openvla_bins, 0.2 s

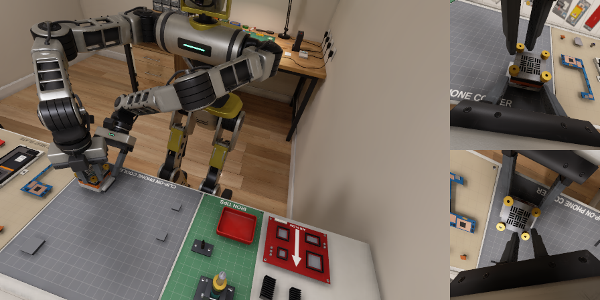R -360 73 580, -13 70 70, 93 -15 32, 25. L -372 58 656, -29 95 -12, -96 -27 10, 66. Base. Camera 571, 13 -70 -70

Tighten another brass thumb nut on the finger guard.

129 128 128 127 131 131 19 128 128 128 128 128 128 116 128 128 128
